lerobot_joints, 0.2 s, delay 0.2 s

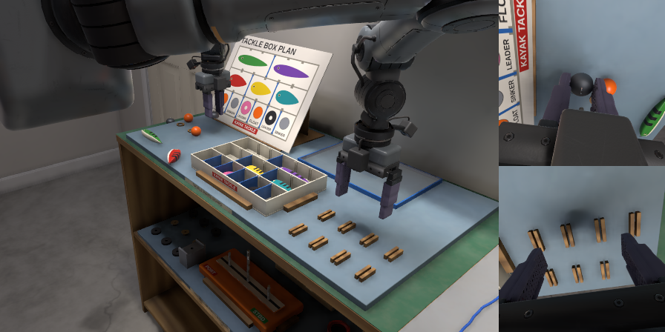R joints 104 51 -124 109 -65 1 -35, 447 -297 97, 0 0 -100, 1 -100 0, 93. L joints 101 44 -123 91 -65 7 47, 517 314 92, 0 0 -100, -100 -1 0, 29. Torso joints 558. Base. Camera -153 -692 510, 56 70 -45, 78 -62 1
{"right_j1.pos": 103.9, "right_j2.pos": 50.5, "right_j3.pos": -123.8, "right_j4.pos": 108.7, "right_j5.pos": -65.4, "right_j6.pos": 1.3, "right_j7.pos": -34.7, "right_grip.pos": 98, "left_j1.pos": 101.0, "left_j2.pos": 43.8, "left_j3.pos": -122.9, "left_j4.pos": 91.4, "left_j5.pos": -64.6, "left_j6.pos": 7.3, "left_j7.pos": 47.3, "left_grip.pos": 31, "t1.pos": 558.2, "forward.pos": 0.0, "left.pos": 0.0, "turn_left.pos": 0.0}

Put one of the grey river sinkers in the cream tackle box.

{"right_j1.pos": 103.5, "right_j2.pos": 50.4, "right_j3.pos": -123.9, "right_j4.pos": 108.4, "right_j5.pos": -65.0, "right_j6.pos": 1.1, "right_j7.pos": -34.8, "right_grip.pos": 98, "left_j1.pos": 98.4, "left_j2.pos": 36.7, "left_j3.pos": -118.6, "left_j4.pos": 99.3, "left_j5.pos": -65.7, "left_j6.pos": 2.9, "left_j7.pos": 61.8, "left_grip.pos": 0, "t1.pos": 561.4, "forward.pos": 0.0, "left.pos": 0.0, "turn_left.pos": 0.0}
